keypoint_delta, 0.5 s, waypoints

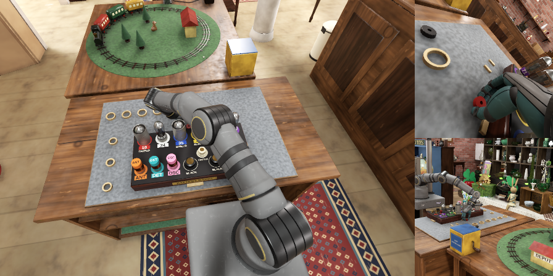R -79 699 533, 0 100 0, 99 0 15, 20, tips 13 22 105, 18 54 106, 4 54 105. Base. Head -9 56. Camera 725, 0 83 56, 100 0 0

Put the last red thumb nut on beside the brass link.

R499445497517500498484500501t501510497i500493498m500496499 B500500500
